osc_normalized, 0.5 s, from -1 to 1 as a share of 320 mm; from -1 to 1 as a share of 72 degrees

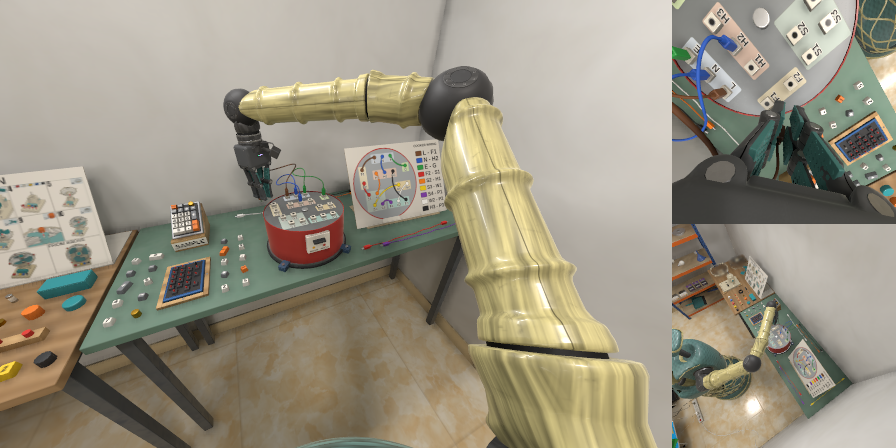R 801 -6 189, -3 -3 -100, -63 78 -1, 10. Base. Head -18 34. Camera 135 -28 494, 79 -26 -56, -31 -95 0

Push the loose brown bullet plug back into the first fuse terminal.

[0.007, -0.087, 0.000, 0.000, 0.000, 0.000, 0.86, 0.000, 0.000, 0.000, 0.000, 0.000]
